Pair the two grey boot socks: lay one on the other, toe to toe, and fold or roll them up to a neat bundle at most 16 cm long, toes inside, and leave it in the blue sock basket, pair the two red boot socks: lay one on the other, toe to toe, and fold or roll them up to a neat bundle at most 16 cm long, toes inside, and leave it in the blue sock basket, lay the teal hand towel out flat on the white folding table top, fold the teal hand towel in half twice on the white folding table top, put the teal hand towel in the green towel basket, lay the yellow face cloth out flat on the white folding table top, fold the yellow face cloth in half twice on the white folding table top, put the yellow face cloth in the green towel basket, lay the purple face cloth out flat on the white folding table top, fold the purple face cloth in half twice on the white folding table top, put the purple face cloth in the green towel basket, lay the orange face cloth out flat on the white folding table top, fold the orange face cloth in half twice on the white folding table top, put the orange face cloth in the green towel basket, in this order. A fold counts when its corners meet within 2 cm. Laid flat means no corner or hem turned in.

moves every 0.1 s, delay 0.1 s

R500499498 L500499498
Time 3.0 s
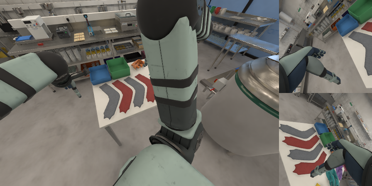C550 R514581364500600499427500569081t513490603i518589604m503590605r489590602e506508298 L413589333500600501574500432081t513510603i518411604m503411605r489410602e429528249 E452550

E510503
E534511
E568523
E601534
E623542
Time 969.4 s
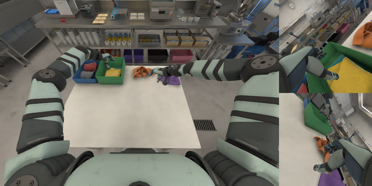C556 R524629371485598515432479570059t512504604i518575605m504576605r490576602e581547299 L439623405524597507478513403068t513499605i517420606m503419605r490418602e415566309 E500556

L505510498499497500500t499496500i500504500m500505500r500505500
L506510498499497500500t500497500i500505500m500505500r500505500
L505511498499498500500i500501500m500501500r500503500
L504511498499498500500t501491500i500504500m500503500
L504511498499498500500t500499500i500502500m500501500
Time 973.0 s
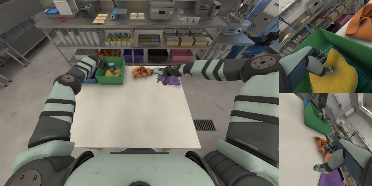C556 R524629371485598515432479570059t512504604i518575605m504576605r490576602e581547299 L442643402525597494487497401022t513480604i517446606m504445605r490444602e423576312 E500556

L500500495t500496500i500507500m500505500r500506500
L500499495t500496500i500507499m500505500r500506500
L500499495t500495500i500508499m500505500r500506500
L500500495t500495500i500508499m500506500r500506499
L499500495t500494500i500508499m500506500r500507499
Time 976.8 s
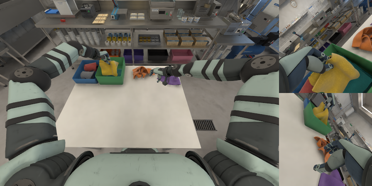C556 R524629371485598515432479570059t512504604i518575605m504576605r490576602e581547299 L438614400524597508482512402002t515473605i523459605m505457606r489460602e407560304 E500556

hold
hold
hold
hold
hold
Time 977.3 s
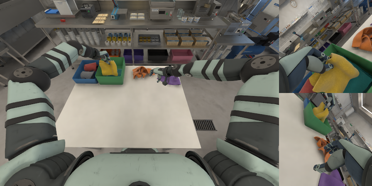C556 R524629371485598515432479570059t512504604i518575605m504576605r490576602e581547299 L438614399524597508482512402002t515473605i523459605m505457606r489460603e407560304 E500556

hold
hold
hold
hold
hold
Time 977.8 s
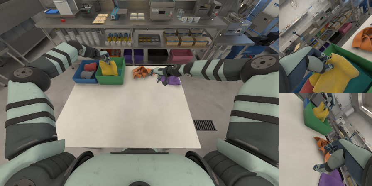C556 R524629371485598515432479570059t512504604i518575605m504576605r490576602e581547299 L438614399524597508482512402002t515473605i523459605m505457606r489460603e407560304 E500556

hold
hold
hold
hold
hold
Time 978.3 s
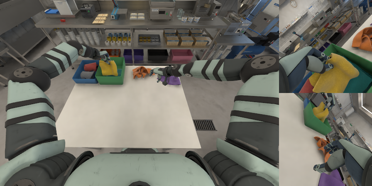C556 R524629371485598515432479570059t512504604i518575605m504576605r490576602e581547299 L438614399524597508482512402002t515473605i523459605m505457606r489460603e407560304 E500556

hold
hold
hold
hold
hold
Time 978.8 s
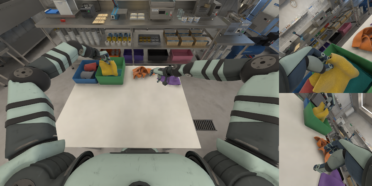C556 R524629371485598515432479570059t512504604i518575605m504576605r490576602e581547299 L438614399524597508482512402002t515473605i523459605m505457606r489460603e407560304 E500556

hold
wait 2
L500495498501500500500
L499489498502501500500
L498479497504501500500
L498471496505502501500
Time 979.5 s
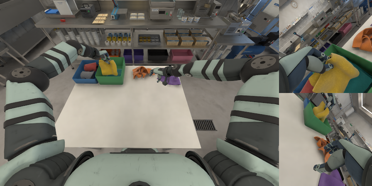C556 R524629371485598515432479570059t512504604i518575605m504576605r490576602e581547299 L437612399524597509481513403002t515473605i523459605m505457606r489460603e406559303 E500556

L498464495506502500500
L498460494507503500500
L499459494507503500500
L500459494507502500500e495490493
L503460492508502500500
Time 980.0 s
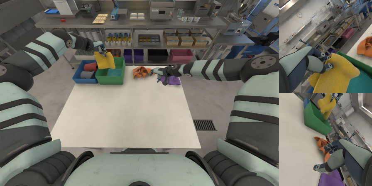C556 R524629371485598515432479570059t512504604i518575605m504576605r490576602e581547300 L436594398524595519477524406002t515473605i523459605m505457606r489460603e401551298 E500556

L505461490509503500500t500475491
L507461486509503500500
L509462484509502500500
L510466483508502499500
L510471485507502499500
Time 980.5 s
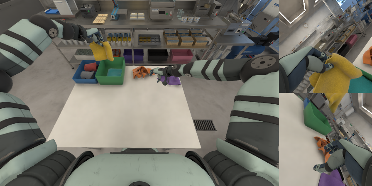C556 R524629371485598515432479570059t512504604i518575605m504576605r490576602e581547300 L439574393525591532474539412002t516472605i523459605m505457606r489460603e395546291 E500556

L508479489505501500500
L506487492503501500500
Li493513494
hold
hold
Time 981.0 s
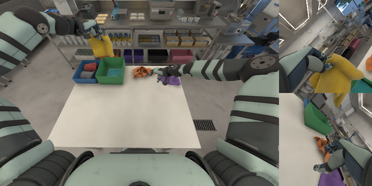C556 R524629372485598515432479570059t512504604i518575605m504576605r490576602e581547300 L442564389527588539472546415002t516472605i522458606m505457606r489460603e393543287 E500556

hold
Lm499509496
hold
hold
Lt501475490i496515493
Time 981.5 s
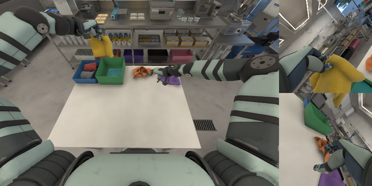C556 R524629372485598515432479570059t512504604i518575605m504576605r490576602e581547300 L442564389527588539472546415002t514472605i520457606m503458607r489460603e393544287 E500556

Lm501509495
hold
hold
hold
hold
